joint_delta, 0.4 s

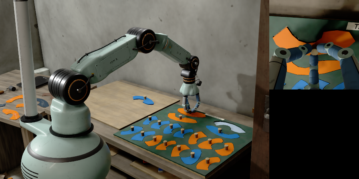R joints 3 64 57 0 54 114, 656 -40 40, 1 0 -100, -45 -89 0, 11, tips 0 -13 146, 12 7 146, -12 6 146. Torso joints 313. Base. Camera -707 -1081 817, 64 68 -36, 71 -70 -6

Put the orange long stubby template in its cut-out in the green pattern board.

R500504498500498500505t500497500i503502500m497501500
